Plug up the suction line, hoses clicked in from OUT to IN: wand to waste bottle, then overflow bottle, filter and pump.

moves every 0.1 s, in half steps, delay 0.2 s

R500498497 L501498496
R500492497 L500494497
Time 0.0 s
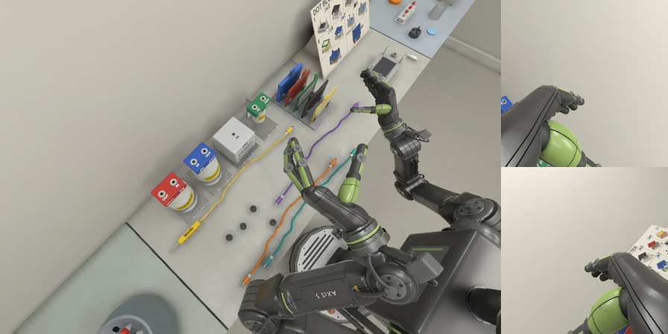C570 R583639360406483530534465587096t515488623i521606624m504606625r487607622l472604602e658720307 L533587289509488599600501491096t515512623i521394624m504394625r487393622l472396602e505646218

R502480497e500484500 L500482497e500484500
R502466497e502466497 L502466497e500468500
R502452497e502456501 L502452497e500454500
R500444497e495452509 L501444496e503450502
R500448497e498454506 L501450496e502454501
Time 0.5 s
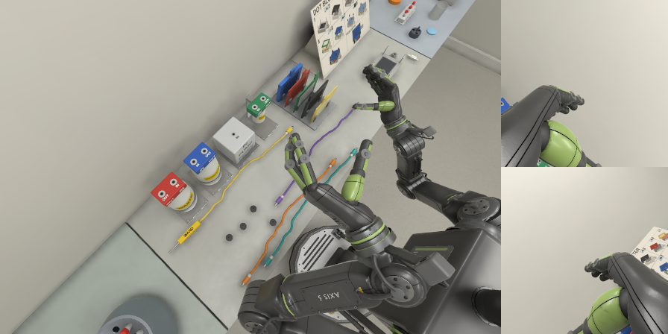C570 R583633360406483530534466587096t515488623i521606624m504606625r487607622l472604602e658714308 L533580289509488599600501491096t515512623i521394624m504394625r487393622l472396602e505640218

R500456497e500458500 L502456497e500458500
R501458496e501460498 L501458498e500460500
R502456497e501460498 L501458496e500460500
R501456498e501458498 L501458496e498460499
R500460497e501460496 L500460497e498462499
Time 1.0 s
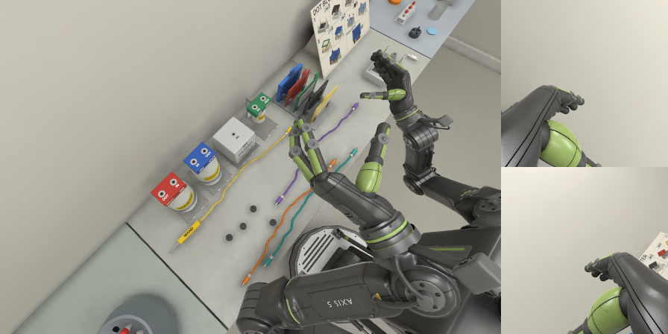C570 R583620360406483530534465587096t515488623i521606624m504606625r487607622l472604602e657701309 L533568289509489599600501491096t515512623i521394624m504394625r487393622l472396602e505628218

R500470497e504466488 L500470497e498470496
L501486496
hold
hold
hold
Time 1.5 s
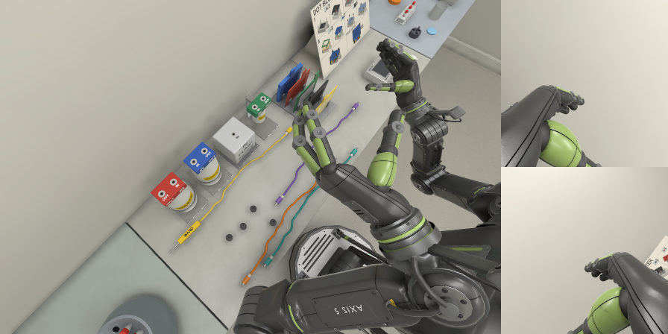C570 R582615360406483530534466587096t515488623i521606624m504606625r487607622l472604602e658695307 L533562289509489599600501491096t515512623i521394624m504394625r487393622l472396602e505622218

R501494496
hold
B504505501
B513515502
B523526504
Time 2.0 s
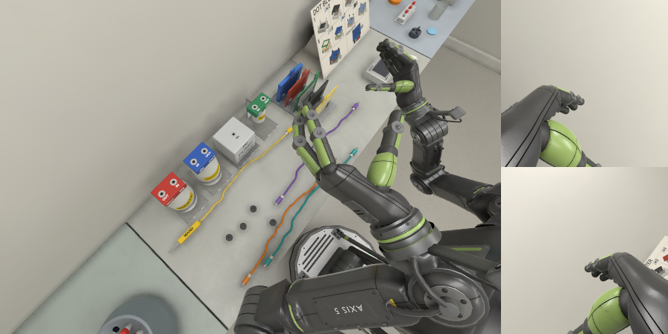C570 R582614360406483530534466587096t515488623i521606624m504606625r487607622l472604602e657695307 L533562289509489599600501491096t515512623i521394624m504394625r487393622l472396602e504621218

B530535505
B535541507
L493500499 B539544507
B539544507
B535541506
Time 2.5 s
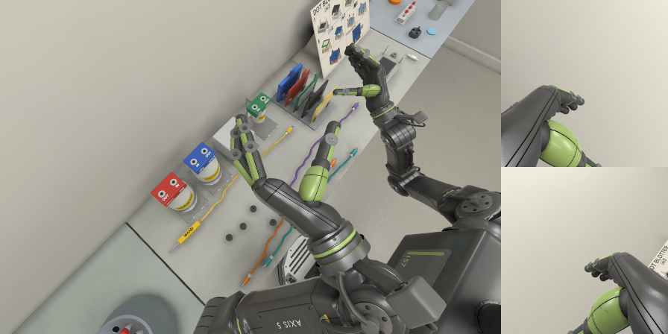C570 R553614356405483528532465588096t515488623i521606624m504606625r487607622l472604602e629695305 L505562284507488599600501493096t515512623i521394624m504394625r487393622l472396602e479622212

B530535505
B523526504
B513515503
hold
R515498504
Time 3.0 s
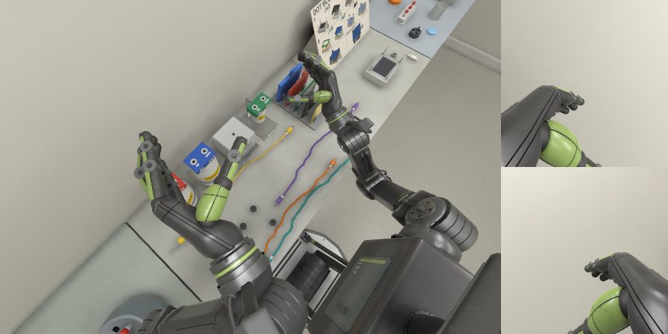C570 R528614352405484527531465589096t515488623i521606624m504606625r487607622l472604602e608695303 L481562279505488599600501495096t515512623i521394624m504394625r487393622l472396602e459621208

hold
hold
hold
hold
hold
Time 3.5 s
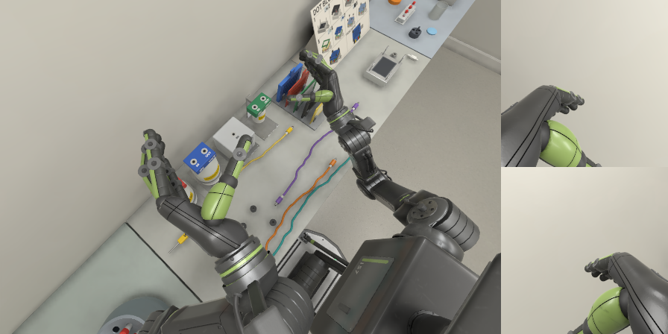C570 R530614353405483527531466589096t515488623i521606624m504606625r487607622l472604602e607695303 L483562280505489599600501495096t515512623i521394624m504394625r487393622l472396602e458621208

hold
hold
hold
hold
Rr500497501
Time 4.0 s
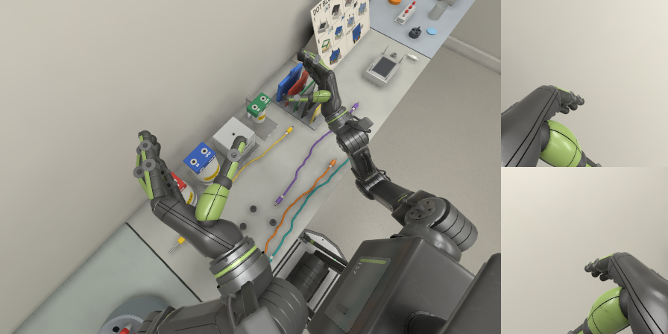C570 R529614353405483526531466589096t515488623i521606624m504606625r487607622l472604602e607695303 L483562280505488599600501495096t515512623i521394624m504394625r487393622l472396602e457621208

Ri501500500m501500500r500476499l501488505
Ri502500500m502500500r501442481l504457504
Ri502500500r502440455l507437481
Rr503462450l506450456
Rl503477457
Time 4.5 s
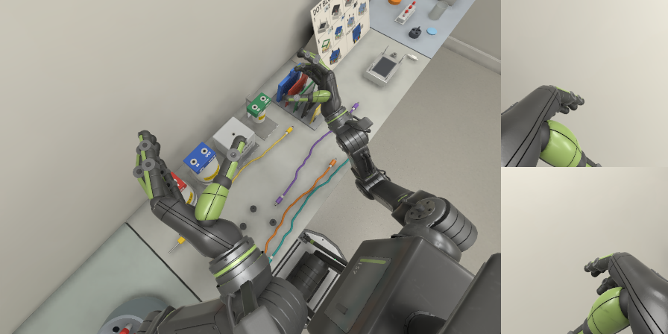C570 R529614353405483526531465589096t515488623i523605624m506606625r488551603l476561605e607695303 L483562280505489599600501495096t515512623i521394624m504394625r487393622l472396602e457621208

Rr501499489l500498476
Rr500500498l500501492
Rr500501496l500501496
Lr500504501
Li501500500m501500500r500524499l501512505
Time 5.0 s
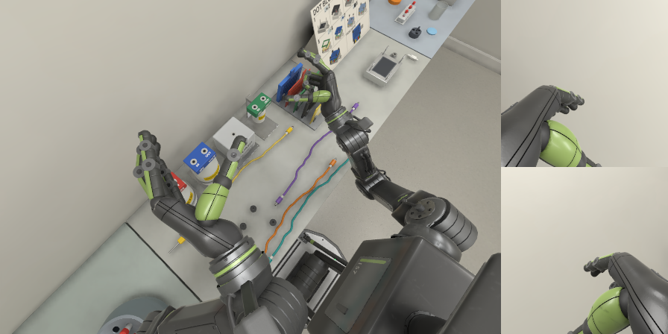C570 R529614353405483526531466589096t515488623i523606624m506606625r490540570l478538561e607695303 L483562280505489599600501495096t515512623i521394624m504394625r487393622l472396602e457621208

Li502500500m502500500r501558481l505543504
Li502500500r502560455l507563481
Lr502538451l505550456
Lr501511467l503522458
Lr501501488l501502477
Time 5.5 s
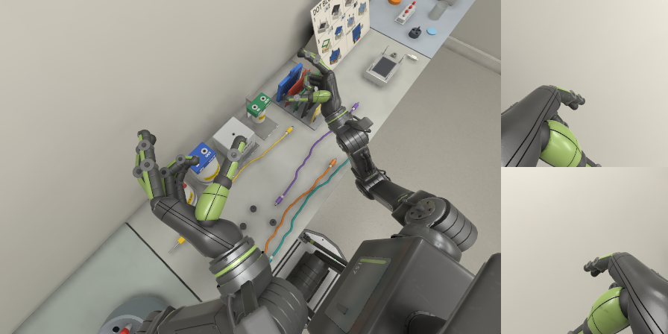C570 R529614353405483526531466589096t515488623i523606624m506606625r490541567l478539559e607695303 L483562280505489599600501495096t515512623i523394624m506394625r489460582l478460586e457621208

Ll500499491
R500498497501500498500t500508501i501489501m500492500 L499498494500502500500t500492501i501511501m500508500r500499496
R495500496507498495500t500512501i501485501m500488500 L495500491497506500500t500488501i501515501m500512500r500499496
R492504494515498491500t500513501i500487500m500488500 L488502483492514501500t500487501i500513500m500512500
R486506492527496485500t500512500i500489500m500488500 L479506468485526503500t500488500i500511500m500512500
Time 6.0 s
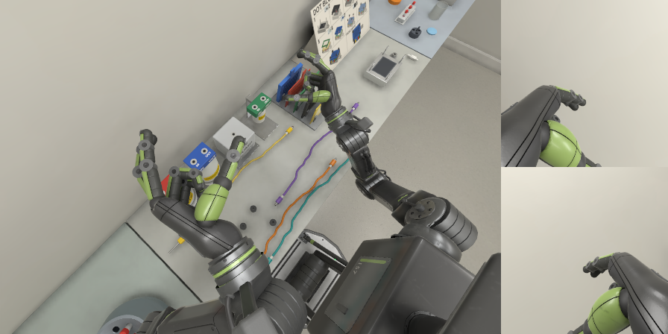C570 R529614353405484526530463588087t515495624i524595626m506599625r490541567l478539559e608694303 L482562280507490599600501493087t515505624i524405626m506401625r490460567l478461560e457622206

R477510490539492477500t500513500i500488500m500488500 L467510454478536505500t500487500i500512500m500512500
R469514488552490470500t500513500i500487500m500488500 L456512443473548509500t500487500i500513500m500512500
R464518487561490464500t500512500i500488500m500488500 L453516437469556511500t500488500i500511500m500512500
R463520486564490461500t500511500i500488500m501488500 L454520439467556512500t500490500i500505500m500511500
R463520486565488460500t500509500i500495500m501488500 L460528448472550519500t500498500i500504500m500505500
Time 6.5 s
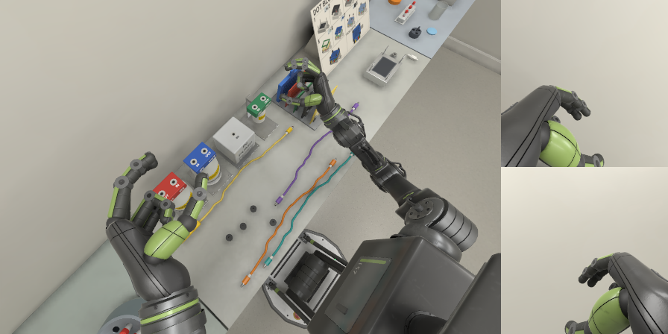C570 R522618350401499516511426567050t515514624i524577625m506581625r490541567l478539559e622686310 L474566267542512590590501457050t515486624i524423625m506419625r490460566l478461560e452629188

R463520486565488460500t500509500i500495500m500495500 L469544468482538529500t500498500m500503500
R461520485567488461500t500503500m500495500 L477560487491524541500t500496499i500503499m500503499
R461518485567488461500t500503500 L485576506504510554500t500499500i500501500m501501500
R464516484562490463500t500505499i499497499m500495499r500500499 L492582517513498558500t500493499i500504500m500504499r500500499l501499499
R473514489550492468500t500501500i500499500m500499500 L497574520515494552500t500500501i500499500m500499500r500501500l501500500
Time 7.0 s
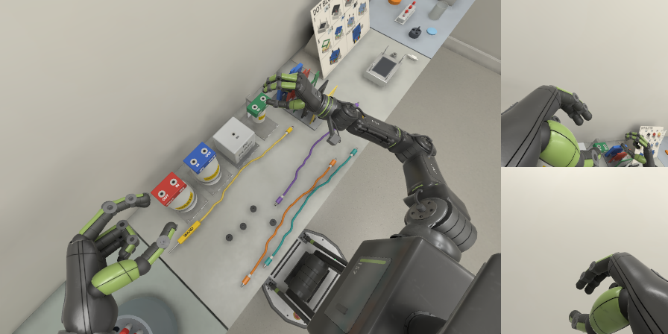C570 R510625347405528514473404510030t515524624i524568625m506569625r490541567l478539559e632662326 L466581260557541572571520433037t515480624i524428625m506427625r490460566l478461560e452638180

R481510492541492474500 L501562518514494544500m500499500r500501500
R483508492537492476500t500499500 L501558518513492538500i500497500r500500501
R487506494536492477500 L501556518513492538500t500501500
R493506499536490477500e493438512 L499556517513494538500r500499500
R496508502535490474500 L499558517513494538500
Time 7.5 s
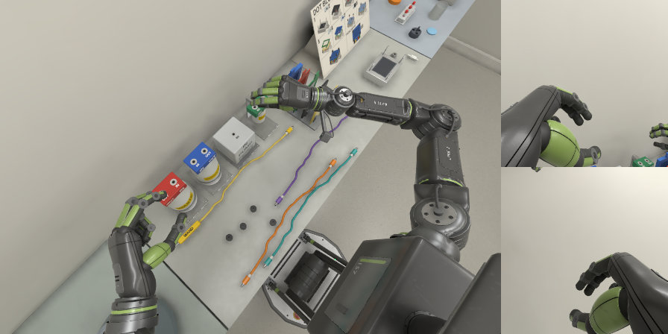C570 R505629345412543522452416473027t515526624i524567625m507568625r490541566l478539559e632642333 L464598266534550580561553441038t515480625i524427625m506427625r490460566l479461560e455653175

R499508507538488471500 L500564520515494542500
R508506516548484464500 L497582526518492552500
R516506525555480456500 L496598528518490558500
R524504531558480452500 L494606523509486550500
R527504534558478452500 L490604515496484538500
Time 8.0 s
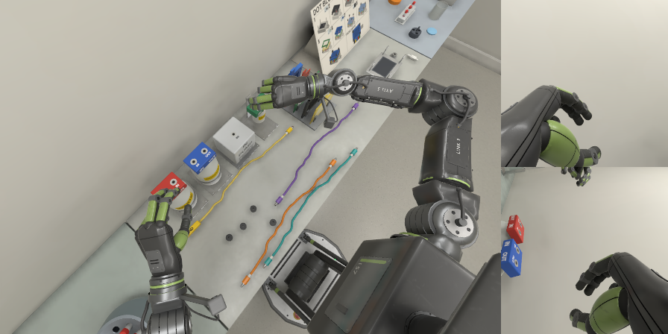C570 R506632349425557533438456435027t515526624i524567625m507568625r490541566l478539559e628624336 L461621274503545589531585456038t515480625i524427625m506426625r490460566l479461560e468674166

R527504534558478452500 L483602505481482518500
R526508531556476452500 L475604496467478500500
R528512529554476451500 L471604488456474485500
R529520528548472452500 L470604484449470478500
R534538524537466453500 L468602482447468474500
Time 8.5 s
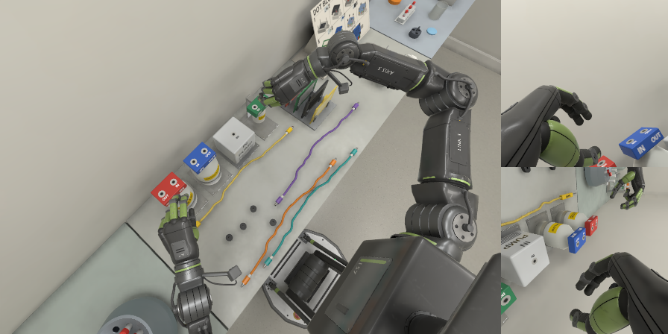C570 R513635360444563553450525417027t515526624i524567625m507568625r490541566l478539559e619616337 L455651275481563575529577443038t515480625i524427625m506426625r490460566l479461560e477684163

R538558523524460450500 L465602483445468472500
R542578518508456448500 L467602484447470474500
R544594515496452446500 L468602485450472476500
R546604513489450443500 L474596487458476479500
R544606512486450443500 L480586490468482485500
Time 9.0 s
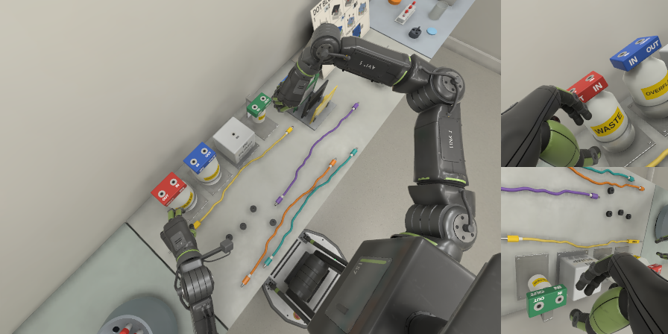C570 R524654366456577546503552415027t515526624i524567625m507568625r490541566l478539559e609615339 L446681269486594531562533429038t515480625i524427625m506426625r490459566l479461560e476684172

R544608509486450443500 L486570492479490491500
R539606508488454447500 L493550492489494494500
R533600506489460456500 L499530494
R528592504492468465500 L501516498498500499500
R519574502496480476500
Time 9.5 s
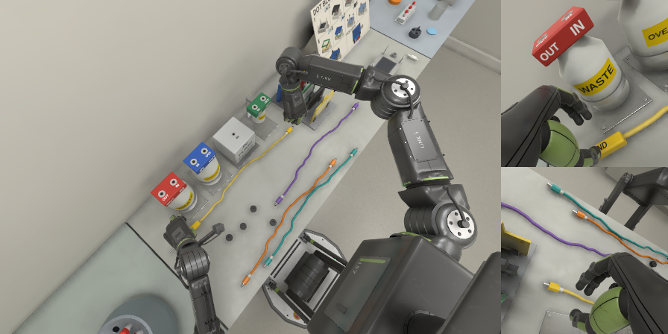C570 R536685369485597521560526425027t515526624i524567625m507568625r490541566l478539559e588623339 L443699267492599513572514432038t515480625i524427625m506426625r490459566l479461560e477686175

R510554500498488486500 L501498498
R504532498499494494500
R501518498
hold
hold
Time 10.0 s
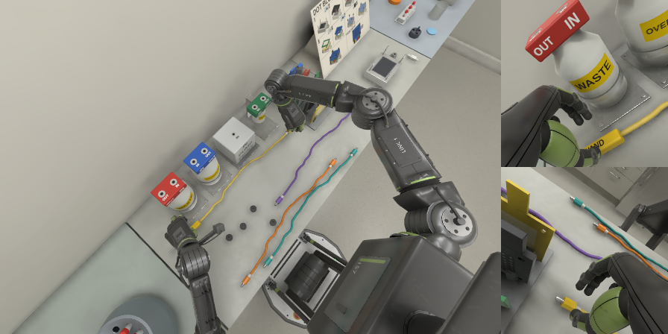C570 R539699369495598517571516432027t515526624i524567625m507568625r490541566l478539559e581630337 L443700267493599512571514431038t515480625i524427625m506426625r490459566l479461560e477686175

hold
hold
hold
R502496497
R504494495 L500496497
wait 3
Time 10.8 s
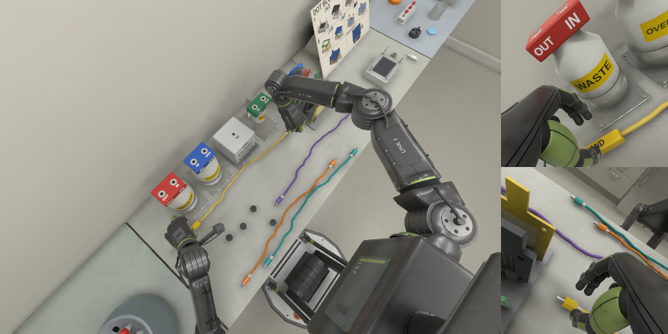C570 R539699369495598517571516431027t515526624i524567625m507568625r490541566l478539559e581630337 L443699267493599512571514431038t515480625i524427625m506426625r490460566l479461560e477686175

R500502497 L501502498
R497518495 L501516498
R495534493500498500500 L500534497
R493548492498496499500 L498550496502498501500
R493554492 L500554497
R495548493 L501548498
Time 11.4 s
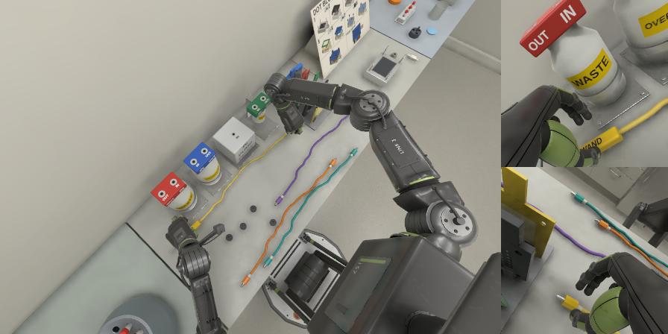C570 R538705368495598517572516432027t515526624i524567625m507568625r490541566l478539559e579634336 L443705267493599512571514431038t515480625i524427625m506426625r490459566l479461560e480688173

R500534497 L500534500
R501522498 L501528498
Ri500502500 L501524498497500500500
R496514502i500504501m500505502 L500518500
R496510502m500506503 L500514500
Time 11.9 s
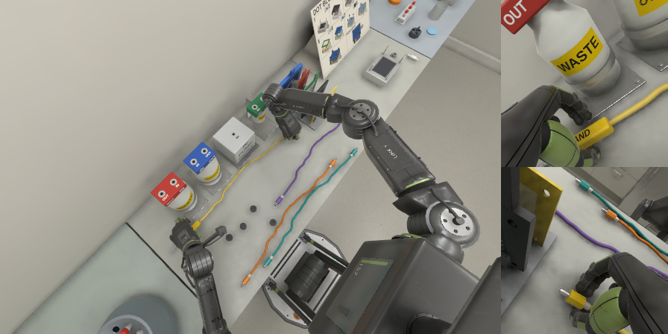C570 R538713367495598517572515432023t515526624i524564624m506564623r490541566l478539559e575639334 L443712267492599513572515432037t515478624i524427625m506426625r490459566l479461560e482690173

Ri500505501m500506503 L498512499
R498508499i500505501m500506503 Lt501502500
Rm500506503 L501510498t500502500
Ri500505502m500507504 Lt500502501
Rm500507504 L501508498
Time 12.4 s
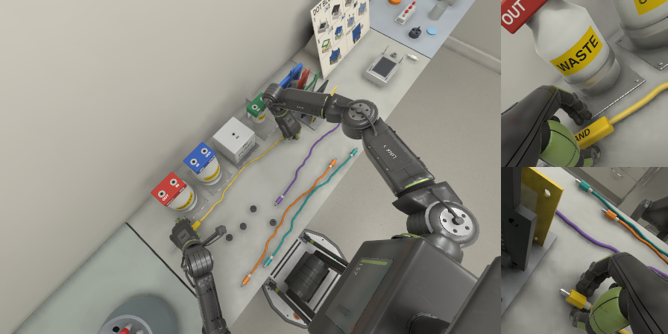C570 R537713367495599516572515432025t515526624i523566625m506565624r490541566l478539559e576638335 L442712267492599512572514432038t515479624i524427625m506426625r490459566l479461560e481689173

Ri501505502m500508504
Lt500503501
hold
R501508498t500504500i501496500m500499502 Lt500496500i500504500m500504500
R503506502i500494500m500497501 L502506497t500495500
R505504504i500493500m500496501 Li500504500m500504500
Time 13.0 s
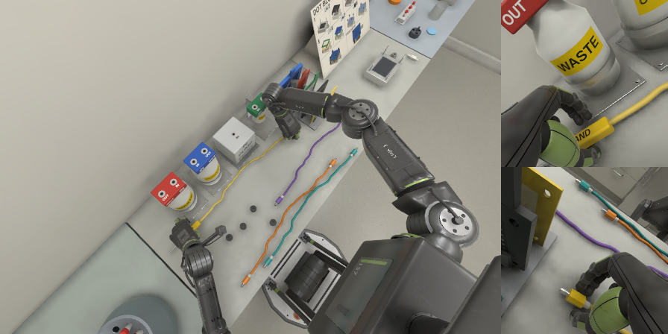C570 R537712367495599516572515432025t515527624i524567626m506566625r490541566l478539559e576638335 L442711267492599513572514432037t515479625i524427625m506427625r490459566l479461560e481689173

R503502505t500503500i500493499m500496500 L501502498t500495499i500504500m500504500
Rt500501501m500496501 Lt499495499i500504500m500504500
R502500501t500499500i500499499m500496500 Lt499496500i500504500m500504500
Rt500503499i499498499m500501500 Li500504500m500504500
R503498500t502515495i498494498m500498498r500500498l501500499 Lt500497500i500504500m500504500
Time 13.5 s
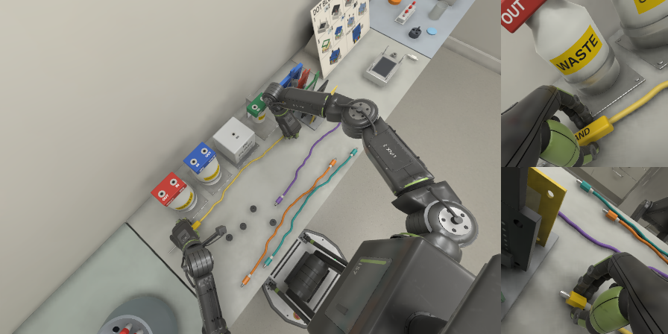C570 R538712368495599516572515433016t515528625i524559625m506559625r490541566l478539559e576638335 L442712267492599512572514432024t515473624i524434625m506434625r490459566l479461560e482690172

Rt503525491i498489496m500493496r500500497l501500497 Lt500496500i500504500m500504500
R501498498t503529489i498486495m499489495 Lt500495500i500504500m500504500
R501498498t503526490r500500497l501500497 Lt500501500i500502500m500505500
Rt503525491i497486495r500500497l501501497 Lt501493498i499503499m500503499r500500499l500499499
Rt503517495i497489497m500494498 Lt502482494i498508497m500507496r500500497l500500498
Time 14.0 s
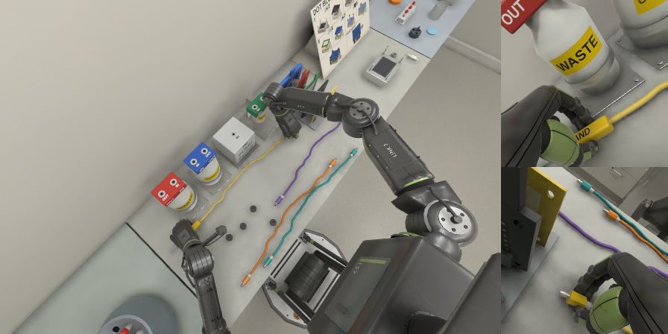C570 R538713368495599516572515432011t514532623i525559625m506558624r490540563l479539556e577638335 L443712267492599512572514432018t515471625i524438626m506439626r490459566l479461560e482690172

Rt503519494m500493497r500500497l500500498 Lt503472489i498512495m499511494l501500497
R501500498t503521493i497487496m500492497l500500498 Lt503473489i498512495r500500497l501500497
R501498498t503525490i497485494m500489495r500501497 L500496500t502473490i498513496m499512495r500500497
R501490498t504527490i497484494l500501498 L500488500r500500497l500500497
R498476499500500503500t504526490i497485494r499501498 L498474496501500498500t502474490i498514495r500500497
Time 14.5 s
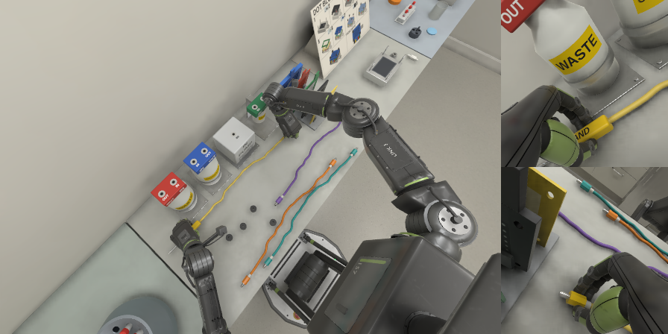C570 R538712368495598517572515432011t514532624i524559626m506558624r491541559l479540553e577638335 L443712267492599512572514432015t515468624i523439625m506439625r490460562l479461556e482690172

R492454494499498507500t503519494i498489496m500493497r499501498 L497452485505500497500m499513494r500500497l500500498
R481436488496498515500l500501499 L492436471512498494500r500499497l500499498
R465424483492500527500r500501499 L484424452519498489500
R452420477488500534500r500501499 L480418438522496485500
R443420473487500539500t504521492i497488495m500491495l500501500 L478418434526494483500r499499498l500499499
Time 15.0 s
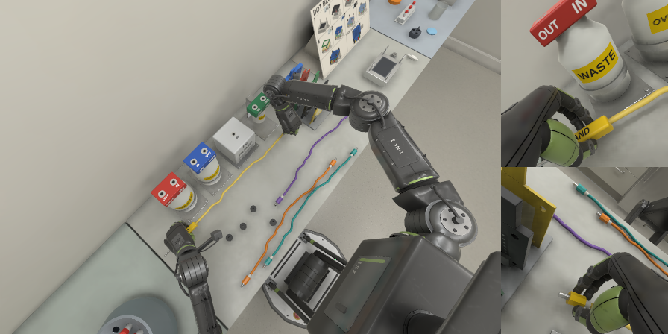C570 R533700366483598514571521432012t514532624i525559626m506559625r490542556l478541551e582631337 L441699261497598520573516434014t515468624i523439625m505439625r490459558l479460553e479686167

R438424472488500541500t504520493i497489496m500491496 L480422435528494481500
R437428470488500541500t504521493i497488496r500501500 L481424440526492480500
R435432469486500540500t504519493i498489496m499492496 L483428444525490481500r500499499l500499499
R432434467485500542500 L484434449525490481500
R429440464485502542500 L484438452526490480500
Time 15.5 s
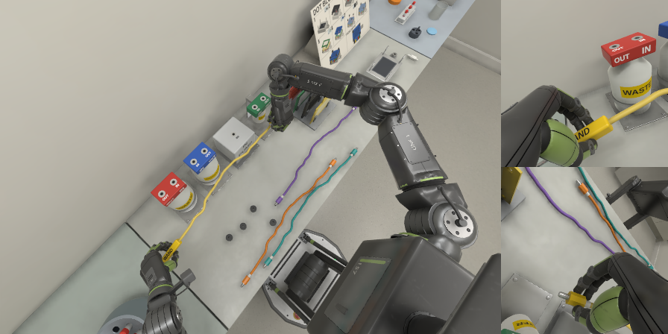C570 R514679358449586503559538429012t514532624i524559626m506559625r490543556l478542551e587626339 L436678245510589544580518443014t515468624i523439625m505439625r490458556l478459551e478681152

R427444460485504542500t503520494i497488496m500491497 L486440456526488480500
R426450455485504539500 L488446463525488481500
R426454449483504538500t503521493m500491496 L491452473525490481500
R422460444482506536500i497487496m499490496 L493458479524490483500
R423464439483508535500t503522492 L496462489524490483500
